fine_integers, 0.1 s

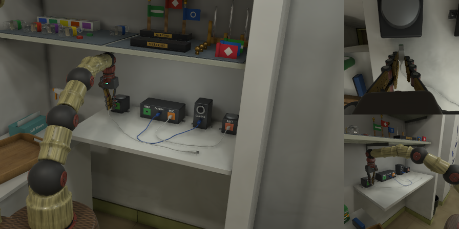R 845 60 61, 12 -2 -99, -15 -99 0, 15. Base. Camera -938 -603 770, 92 16 -37, 19 -98 5
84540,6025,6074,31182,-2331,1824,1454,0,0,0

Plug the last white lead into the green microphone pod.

84893,6017,6347,31138,-2342,1956,0,11,16,2
